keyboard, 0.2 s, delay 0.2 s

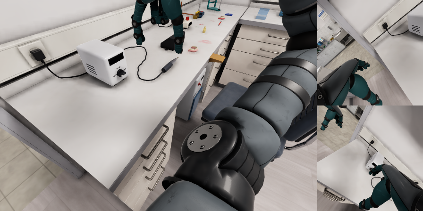R -1 124 311, 2 100 3, -85 0 52, 85, tips 15 -4 124, 24 94 126, 6 98 125, -10 40 67, -21 39 60. L -332 197 152, 0 100 0, 85 0 -53, 96, tips 15 12 123, 21 -106 124, 4 -106 125, -13 -107 122, -28 -104 102. Camera 397, 0 73 68, 100 0 0

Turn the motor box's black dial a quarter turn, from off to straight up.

R> a10 f14 w13 i7 q5 l6 x35 thumb 0 8 0 index 0 -8 0 middle 0 -7 0
